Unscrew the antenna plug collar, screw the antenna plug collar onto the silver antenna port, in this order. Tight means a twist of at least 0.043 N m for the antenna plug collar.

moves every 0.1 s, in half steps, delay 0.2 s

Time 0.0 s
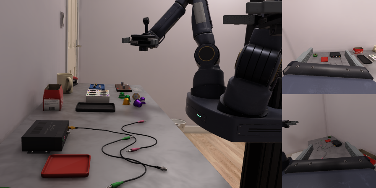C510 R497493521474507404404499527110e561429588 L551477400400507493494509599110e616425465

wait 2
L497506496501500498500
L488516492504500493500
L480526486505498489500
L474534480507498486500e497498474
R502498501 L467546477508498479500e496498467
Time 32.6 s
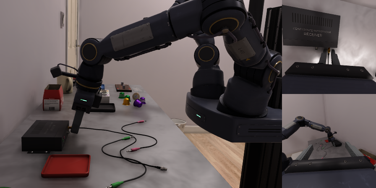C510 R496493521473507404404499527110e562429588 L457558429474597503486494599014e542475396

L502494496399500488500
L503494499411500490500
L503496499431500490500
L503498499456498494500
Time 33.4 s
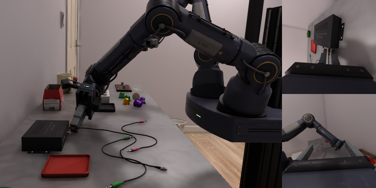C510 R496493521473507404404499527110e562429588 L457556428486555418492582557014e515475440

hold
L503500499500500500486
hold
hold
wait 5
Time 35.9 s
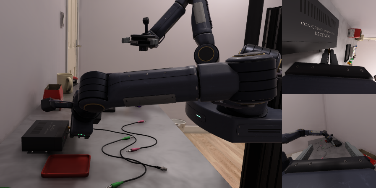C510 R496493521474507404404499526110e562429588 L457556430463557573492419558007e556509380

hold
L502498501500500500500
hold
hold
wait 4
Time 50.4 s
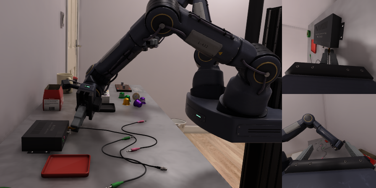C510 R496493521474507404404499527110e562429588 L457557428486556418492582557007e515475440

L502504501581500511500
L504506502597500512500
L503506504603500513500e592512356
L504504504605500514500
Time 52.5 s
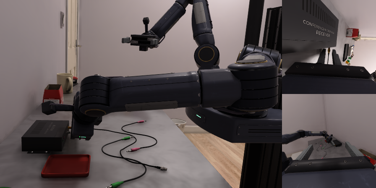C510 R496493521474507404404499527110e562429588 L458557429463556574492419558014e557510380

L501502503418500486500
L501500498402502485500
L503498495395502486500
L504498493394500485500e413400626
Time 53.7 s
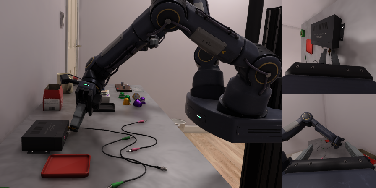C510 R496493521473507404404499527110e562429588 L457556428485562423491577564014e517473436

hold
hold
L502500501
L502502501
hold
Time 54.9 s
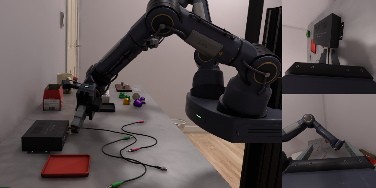C510 R496493521474507404404499526110e562429588 L458557428486556418492582557012e515475439

hold
L501500498511500501500
L500502500533500505500
L502504501560500510500
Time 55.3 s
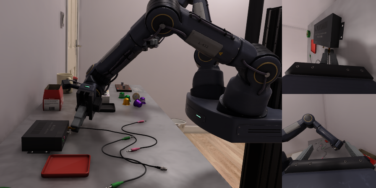C510 R496493521474507404404499526110e562429588 L458557428486556418492581557007e515475439

L502506501583500512500
L504506502597500512500e583484358
L503506504603500513500
L502504505609500514500
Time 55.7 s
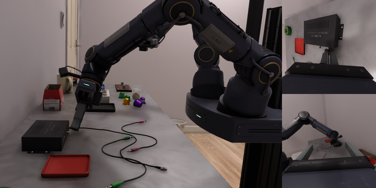C510 R497493521474507404404499526110e562429588 L458557428481587454488545589007e525468423

L502504505608500516500
L502502505606500515500e584636381
L502500505604500516500
L501498503589498515500
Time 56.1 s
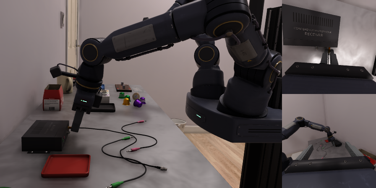C510 R496493521474507404404499526110e562429588 L458557429471592526486469594007e544476394

L502498501568498511500
L502498501544500506500e517592493
hold
hold
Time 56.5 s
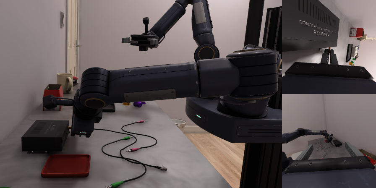C510 R496493521474507404404499526110e562429588 L458557430463560572491421561007e556507380

L503500499
hold
L504500500
L509500500
L511498501
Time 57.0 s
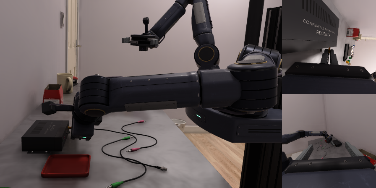C510 R496493521474507404404499526110e562429588 L458557430463556574492419557007e557512380

L506490501
L505482498
L506476492
L506480483
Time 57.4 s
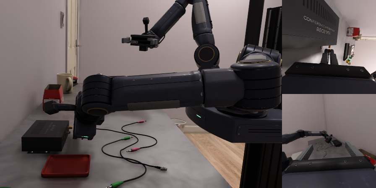C510 R496493521474507404404499526110e562429588 L459556429463556574492419558007e558512379

L505486476
L505492471
L505500471
L505510476
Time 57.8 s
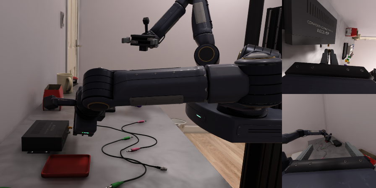C510 R496493521474507404404499527110e562429588 L460552425463556574492419558007e559510379

L503516481
L501518489
L499514497
L500510500
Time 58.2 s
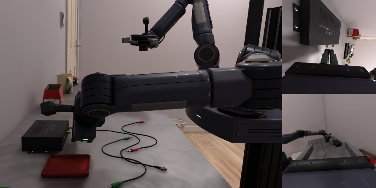C510 R496493521474507404404499527110e562429588 L460555420463556574492419558007e560511379

hold
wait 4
L501496503
hold
hold
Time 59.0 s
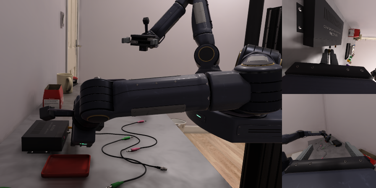C510 R496493521474507404404499526110e562429588 L460557420463556574492419558007e559513379

hold
L500496500
L497496501
L496496500
L497498501
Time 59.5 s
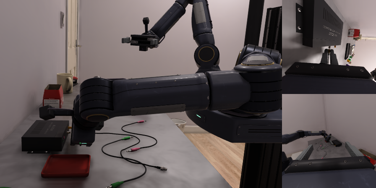C510 R496493521474507404404499526110e562429588 L460556420463556574492419558007e559513379

L498500499
L497500501
hold
L497498501
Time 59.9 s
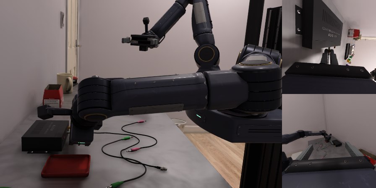C510 R497492521474507404404499526110e562429588 L459556420464556574492419558007e558513379

hold
hold
L502498501487500498500
L501498498470500497500
L501498498456500494500
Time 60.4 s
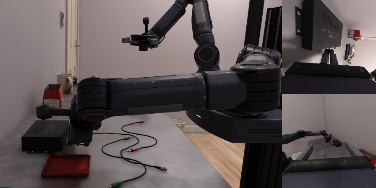C510 R496493521474507404404499527110e562429588 L459557420463557574491419558007e558513380

L501500498445500493500
L501500498436500490500
L501500498425500490500
L501500498420502490500
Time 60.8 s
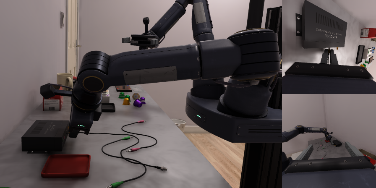C510 R497492521474507404404499527110e562429588 L459557420467581549488445583007e555498381

L503500499419502489500
L503500499421500488500
L501498498423500489500e428464592
L502498496421502488500
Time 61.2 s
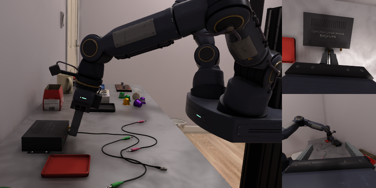C510 R496493521473507404404499527110e562429588 L459557419475597493486503599007e544474395

L502498496423502489500
L501496498431500490500
L501496498439500492500
L501496498452500494500
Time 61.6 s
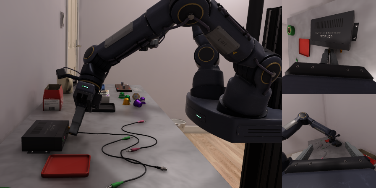C510 R496493521473507404404499527110e562429588 L459557418483579441488558581007e528469416

L500496500464500496500
L500496500479500497500
hold
hold
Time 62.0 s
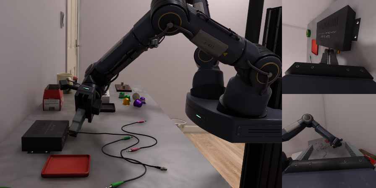C510 R496493521474507404404499527110e562429588 L459557418486556419491581558007e519474430

hold
L504496500
L506496501
hold
hold
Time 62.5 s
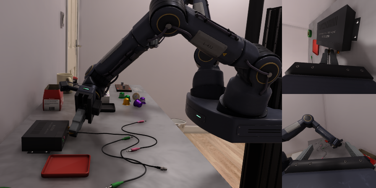C510 R496493521473507404404499527110e562429588 L459557418486556418492582557007e518475431

L503498499500500500500
hold
hold
hold
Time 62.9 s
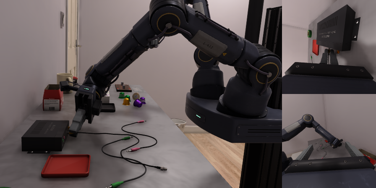C510 R496493521474507404404499527110e562429588 L459557418485556418492582557007e518475431

L503498499500500500500
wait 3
L503498499500500500514
L503498499500500500507
hold
hold
L502500501
L502500501513500502500
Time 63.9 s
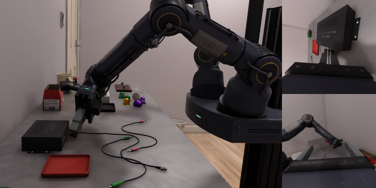C510 R496493521474507404404499526110e562429588 L459556418485556419492581557018e518475431

L501500503533500505500
L502502501561498508500
L501504503584500510500
L501502503598500513500
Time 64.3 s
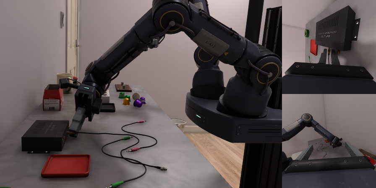C510 R496493521474507404404499526110e562429588 L459557418484564425491575566014e521472427

L502500505606500515500
L500498504607500517500e598562370
L498496504607500517500
L498496504606500517500
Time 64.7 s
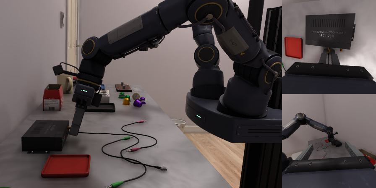C510 R497493521474507404404499526110e562429588 L459558419478596482486515598014e538470402

L498494504599500516500
L500494500585500513500
L502496501568500511500e527628482
L501496503543500508500
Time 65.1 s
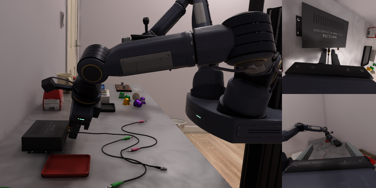C510 R496492521474507404404499526110e562429588 L458557420467580551488443582014e554494382

hold
hold
L503498504
L504500502502500501486
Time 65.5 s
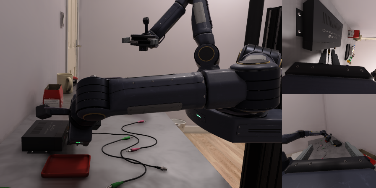C510 R496493521474507404404499526110e562429588 L458556420463556574492419558014e558512380

hold
L502498501
hold
hold
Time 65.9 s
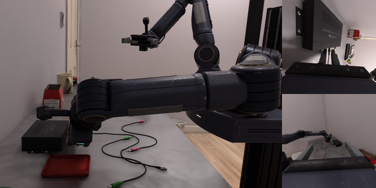C510 R496493521474507404404499526110e562429588 L459557420463556575492418557014e558513380

hold
hold
L502500501486500497500
L500500500462500495500
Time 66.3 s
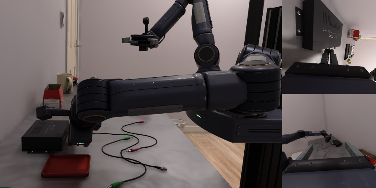C510 R496493521473507404404499527110e562429588 L459556420463556575492418557007e558513380

L502502501437500491500
L502504501417500488500
L502504501402500485500
L503504499396502484500e425368592
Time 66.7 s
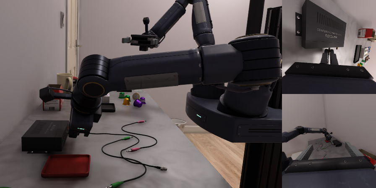C510 R497492521474507404404499527110e562429588 L459557420466579551488442581007e556500380

L503504499396502484500
L503502499398502485500
L502502496402502485500
L502500496407500485500
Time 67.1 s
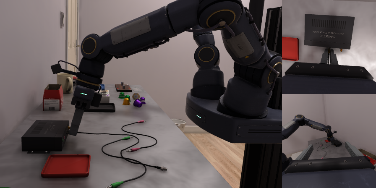C510 R496493521473507404404499527110e562429588 L459557419477595479486518597007e541472399

L501498498419500487500e423536602
L501498498437502491500
L500498500460502496500
hold
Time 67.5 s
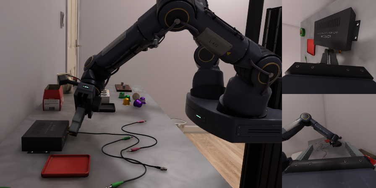C510 R496493521474507404404499526110e562429588 L459557418485565425491575566007e522472424

L502498501498500499500
hold
L502498501500500500515
L502498501500500500507
hold
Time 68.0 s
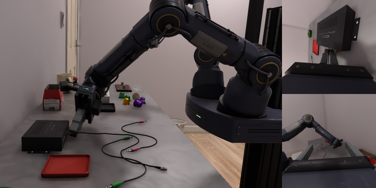C510 R496493521473507404404499527110e562429588 L459557418486555418492582557007e518475431

L502500501
hold
hold
hold
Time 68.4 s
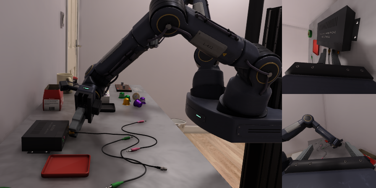C510 R496493521473507404404499527110e562429588 L459556418486555418492582557014e518475431

L502500501514500503500
L502500501535500506500
L504502497561500508500
L503504499586500511500
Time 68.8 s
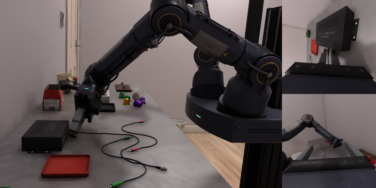C510 R496493521474507404404499526110e562429588 L459557419485561422491578562014e518475430

L503502504598500513500
L502500505606500515500e599522368
L499498506608500516500
L498498504607498517500
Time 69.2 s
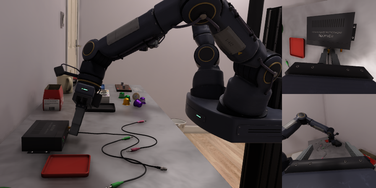C510 R497493521474507404404499526110e562429588 L459558419479594472487525596014e533469409

L498496504606498517500
L499496502599500516500
L502496501587500514500
L502496501568500511500e524628483
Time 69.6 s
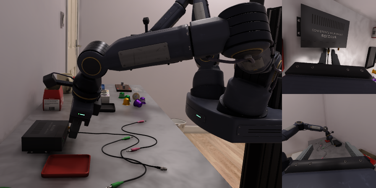C510 R496492521474507404404499526110e562429588 L458557420468584544487450586014e551487385

L501496503543500508500
hold
L503498504
hold
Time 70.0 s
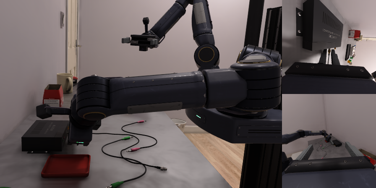C510 R496493520474507404404499526110e562429588 L458557420463556574491419558014e558512380

hold
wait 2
L501500503
hold
hold
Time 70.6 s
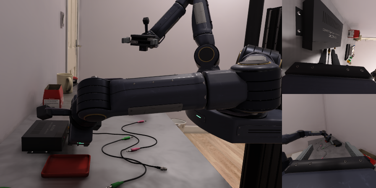C510 R496493521474507404404499526110e562429588 L459557420463556574492419558014e558513379

L502498501500500500486
hold
hold
hold
hold
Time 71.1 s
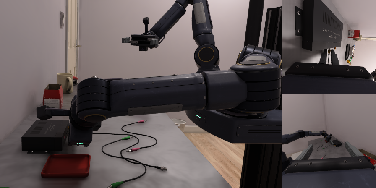C510 R496493521474507404404499527110e562429588 L458557420463556574492419558008e558513380

L502498501487500498500
L500500500464500496500
L502502501437500491500
L502502501417500488500e460372531
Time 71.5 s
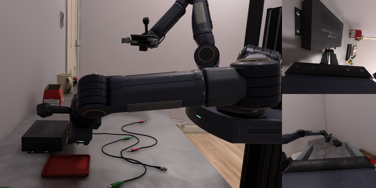C510 R496493521474507404404499527110e562429588 L458557420464562570491423563007e558511380

L503504499405502484500
L503502499401502484500
L503502499394502483500
L503500499396502484500
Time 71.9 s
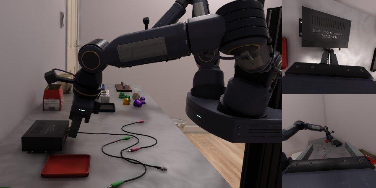C510 R497493521473507404404499527110e562429588 L459557419472594518486477596007e550485386

L503498499400502486500
L503498499406502487500e410516618
L502496501423502489500
L501496503440500490500
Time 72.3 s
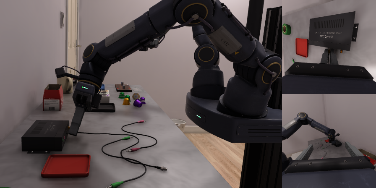C510 R496493521473507404404500527110e562429588 L459557418482582445488553584007e530469413

L501496503461500494500
hold
hold
hold
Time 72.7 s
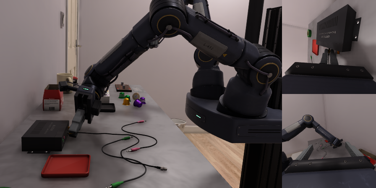C510 R496493521474507404404499526110e563429588 L459557418486555418492582557007e518476431

L502498501
hold
hold
hold
hold
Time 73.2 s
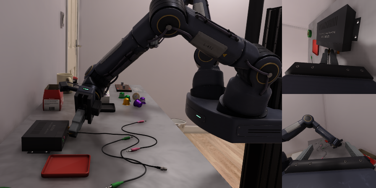C510 R496493521473507404404499527110e563429588 L459557418486556418492582557007e518476430

L502498501500500500514
L502498501500500500507
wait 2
L501502503510500503500
L501502503531500504500
